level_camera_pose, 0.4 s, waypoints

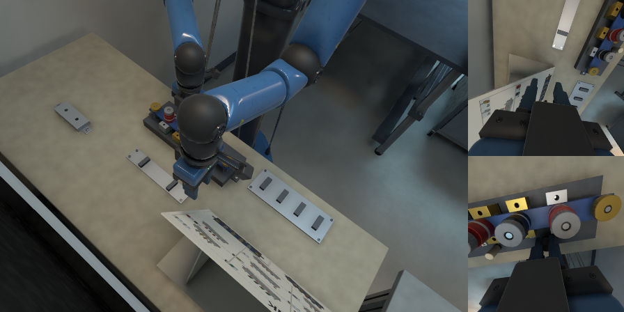R -42 736 600, 0 100 0, -78 0 62, 14. L -2 587 294, 0 100 0, 55 0 83, 34. Base. Camera 1588, 11 84 53, 99 -13 0
R490684400500600500422500562014 L500647323500600500555500583034 B500500500

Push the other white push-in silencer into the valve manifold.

R490687400500600500422500562007 L500647324
